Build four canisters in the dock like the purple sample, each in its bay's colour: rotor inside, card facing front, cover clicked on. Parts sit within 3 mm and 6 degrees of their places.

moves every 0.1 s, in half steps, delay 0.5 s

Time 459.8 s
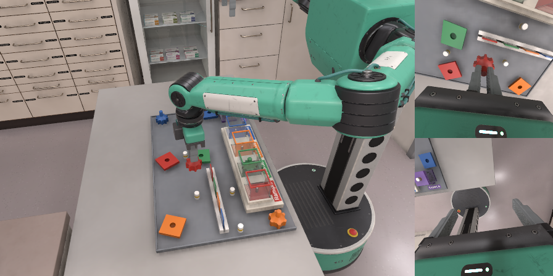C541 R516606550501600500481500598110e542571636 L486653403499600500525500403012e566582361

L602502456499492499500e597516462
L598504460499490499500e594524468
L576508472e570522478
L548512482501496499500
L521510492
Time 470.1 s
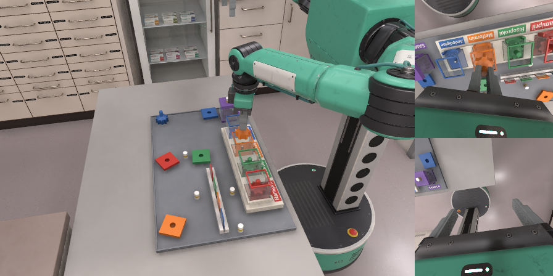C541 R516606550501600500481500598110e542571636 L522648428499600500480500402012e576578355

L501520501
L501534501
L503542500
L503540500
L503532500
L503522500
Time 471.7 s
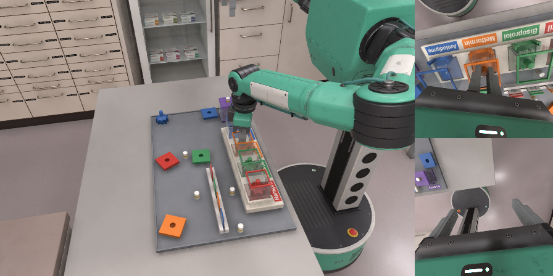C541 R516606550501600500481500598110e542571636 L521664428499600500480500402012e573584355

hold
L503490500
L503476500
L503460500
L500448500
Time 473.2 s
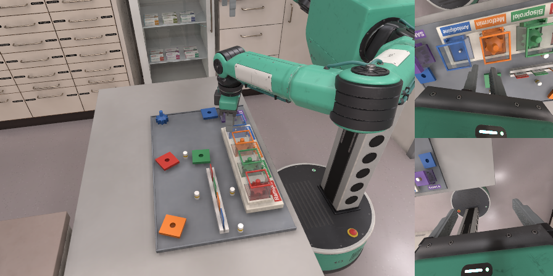C541 R516606550501600500481500598110e542571636 L510654436500600500480500402026e566580362

L414502562501500501503
L413504563
L414512562
L414526562
L417538559
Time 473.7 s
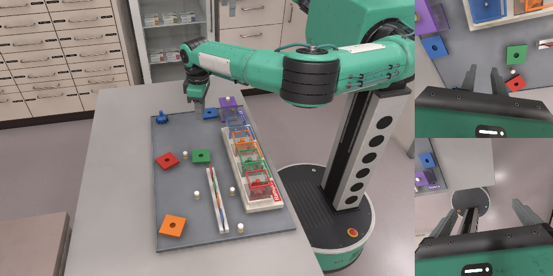C541 R516606550501600500481500598110e542571636 L487654452500600499480499402029e547580381

L421544557
L438536546
L461522527
L483508509
L496502499
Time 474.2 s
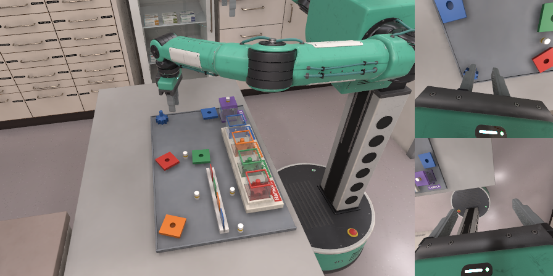C541 R516606550501600500481500598110e542571636 L464658468501600500481500402032e533586404

hold
hold
L503498500
L503502500
L503510500
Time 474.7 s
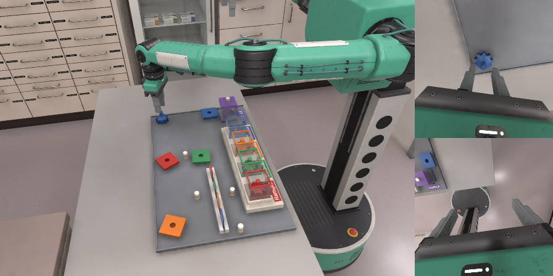C541 R516606550501600500481500598110e542571636 L452665477500600500481500402032e527595424

L503520500
L503524500
L503522500
L501514499
L503508497
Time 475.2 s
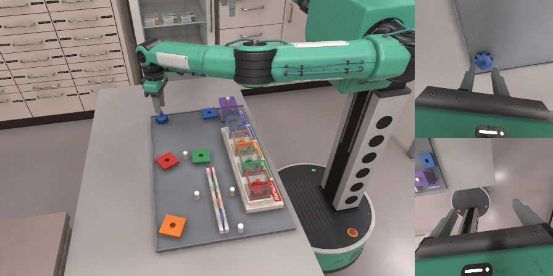C541 R516606550501600500481500598110e542571636 L452666477500600500481500402032e527595424

hold
hold
hold
L503498500500500500476
hold
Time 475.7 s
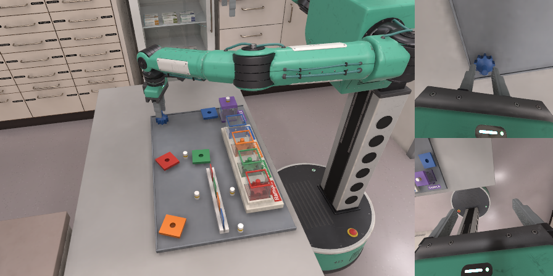C541 R516606550501600500481500598110e542571636 L452671477500600500480500402032e527598425

hold
hold
L503490497
L503476497500500500495
L503452497
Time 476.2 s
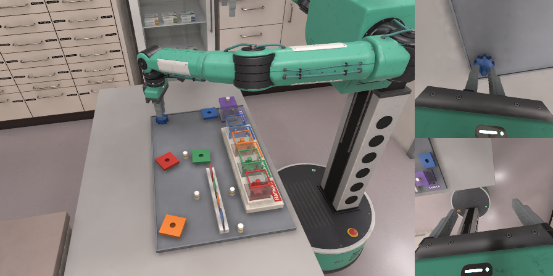C541 R516606550501600500481500598110e542571636 L452671477500600500481500402012e527599425

L504430498
L514412494
L532406486e513442466
L556416473500502500500e520438441
L578430464
L594454456501502499500
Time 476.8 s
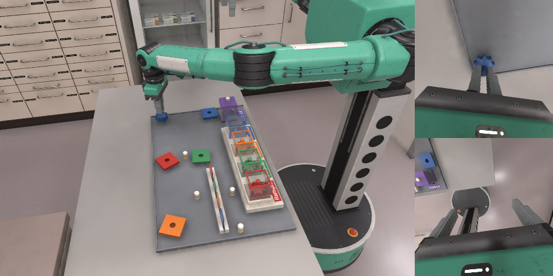C541 R516606550501600500481500598110e542571636 L452667477500600500480500402012e527596424

L598478455500504497500
L598494455
L598498458
L598500458501502499500
L598500458
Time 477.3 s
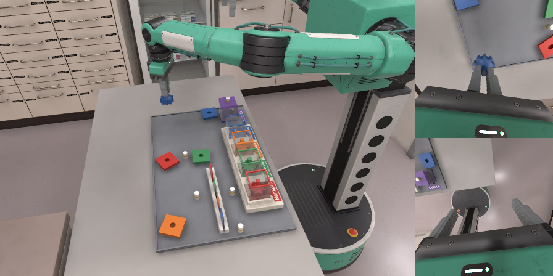C541 R516606550501600500481500598110e542571636 L462646473499600500480499402012e532581412

L601500455500502500500
L598498455499504499500e548490438
L596504456e549490442
L594512459
L578520467501502499500
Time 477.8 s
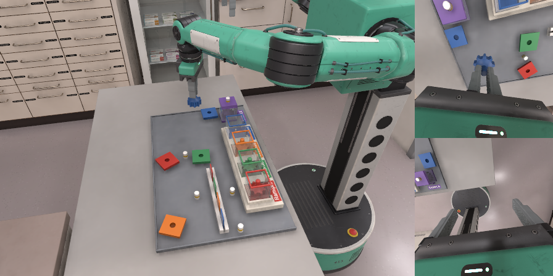C541 R516606550501600500481500598110e542571636 L486643463499600500477500403012e542575390

L552522477
L527520487
L511510497499500499500
L503502500
hold
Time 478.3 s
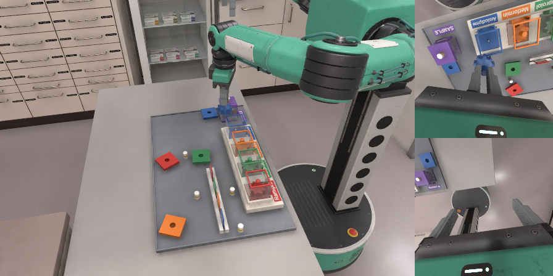C541 R516606550501600500481500598110e542571636 L511644452499600500475499403012e556573373

hold
L503500500
L501502499501500501500
L501506499
L501510499
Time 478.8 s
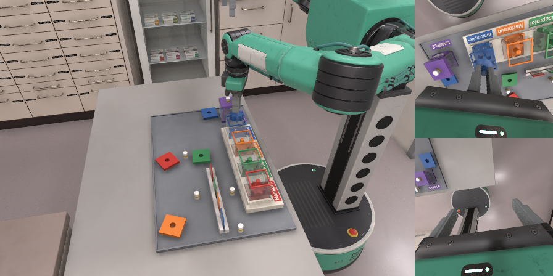C541 R516606550501600500481500598110e542571636 L518648449500600500474500403012e559575369

L503522500
L503534500
L503542500
L501542499
L501532499
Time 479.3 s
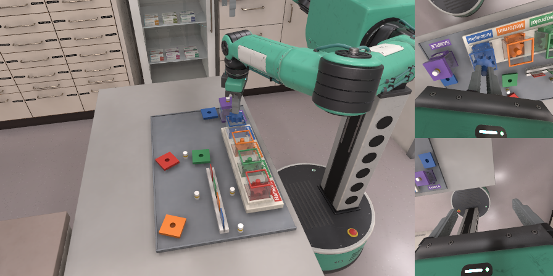C541 R516606550501600500481500598110e542571636 L518649449499600500474500403012e559576368

L501522499
L503518500
L503518500
L503516500
L503512500
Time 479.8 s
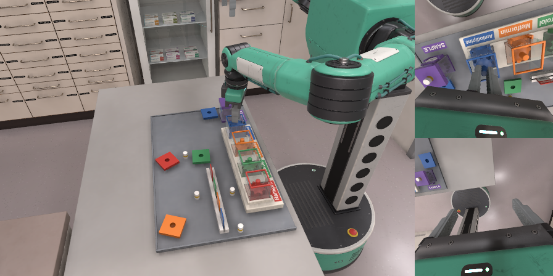C541 R516606550501600500481500598110e542571636 L517659449499600500474500403012e558580369

hold
hold
L501500499500502500510
L501500499500502500508e499496501
hold
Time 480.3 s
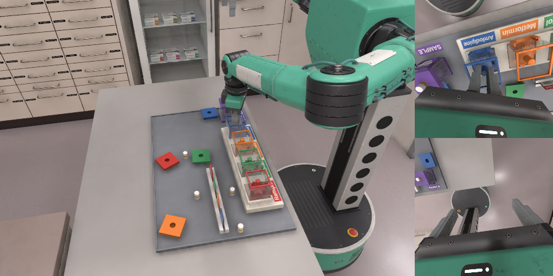C541 R516606550501600500481500598110e542571636 L517664449499600500474500403012e557583369

L503498500
L503496500
L503484500
L503468500
L501452499
L501448496500504500500
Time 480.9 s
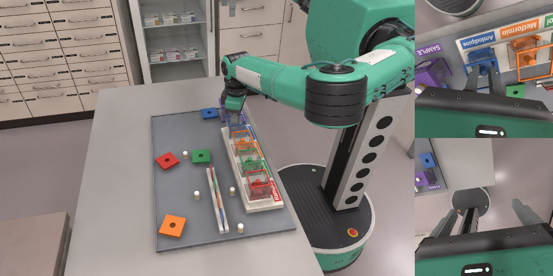C541 R516606550501600500481500598110e542571636 L517664449499600500473500404020e556583369

L498464484500520500500
L495484470500540500505
L489496451500564500500e526506475
L484498435500586500506e534512466
L481498427500598500500e536512468
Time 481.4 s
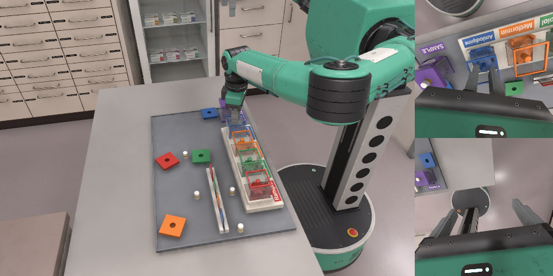C541 R516606550501600500481500598110e542571636 L518660449499600500473500404020e557581369

L481500427500600500506
L481500427500602500500
L481498427499602501506
L481498427499602501500e532508478
L480500428500602500500
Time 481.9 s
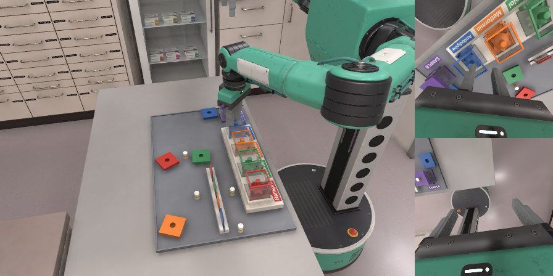C541 R516606550501600500481500598110e542571636 L515654440499600500435500424031e564580363

L480502428500602500500
L481510427499600501500
L481524427499602501500e519518485
L481536430497600500500e512518490
L483542434499594499500e511518491
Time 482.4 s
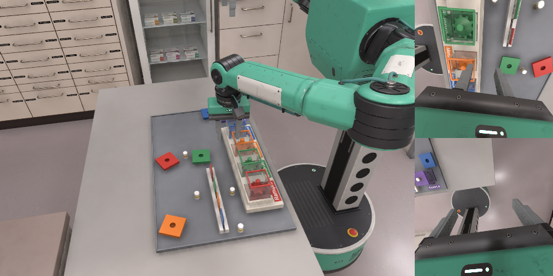C541 R516606550501600500481500598110e542571636 L510654421499600500400499504043e574584355

L484540441500584500500
L489528459500560500500
L495514479499532501500
L501504493499512501500
hold
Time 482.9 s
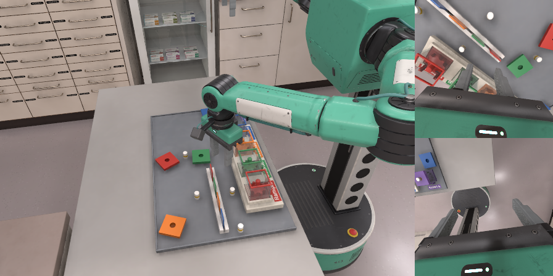C541 R516606550501600500481500598110e542571636 L504659402499600499442500581043e580588351

hold
hold
L500508500
L500518500
L501528501
